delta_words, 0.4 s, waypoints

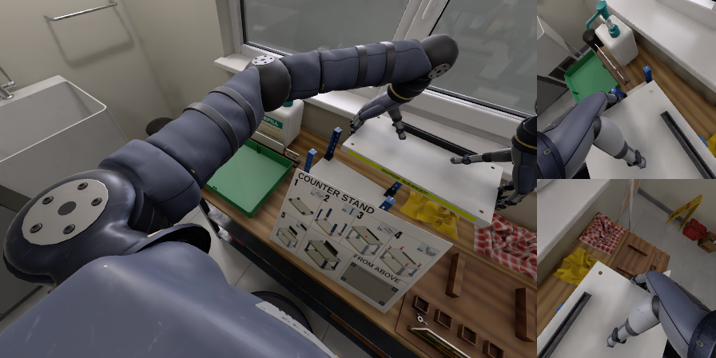R 491 385 282, -21 91 35, 70 39 -60, 96, tips 15 -12 123, 21 108 123, 4 107 125, -13 107 122, -28 104 102. L 314 386 443, 36 91 -18, 66 -39 -64, 96, tips 15 12 123, 21 -110 122, 4 -106 125, -12 -107 122, -28 -106 101. Base. Head 37 54. Camera 740, 0 81 59, 100 0 0

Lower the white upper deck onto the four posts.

R left 14 down 9 away 15 tipaway 1 ccw 1 close 7t500500500i499480505m500500500r500500500l500500500 L right 6 down 9 near 1 tipnear 1 cw 1 tipright 1 close 6t500500500i499519505m501508501r501510503l499498498 B500500500 E500500
